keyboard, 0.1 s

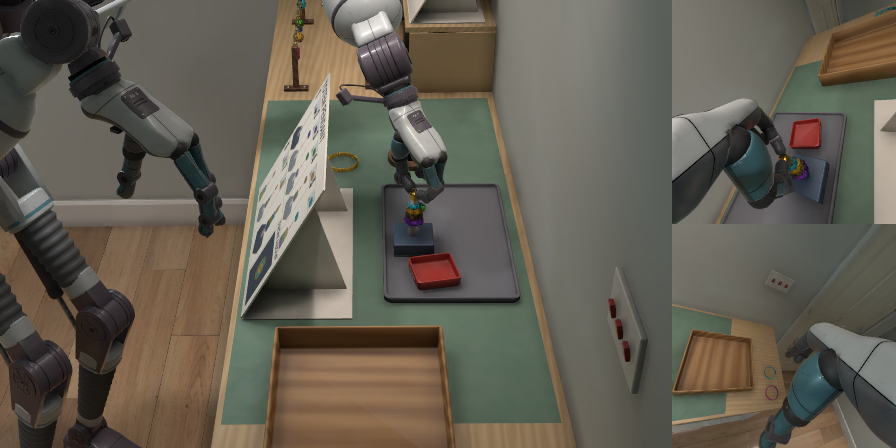R -232 729 1132, 0 100 0, 85 0 -52, 119, tips 21 -14 152, 30 130 154, 6 130 155. L 127 1035 1613, -1 100 0, -65 -1 76, 1, tips 23 -42 133, 27 -72 135, 9 -56 79. Base. Camera 1150, -1 56 83, 100 2 0

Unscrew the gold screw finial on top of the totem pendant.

L> w1 q9 x1
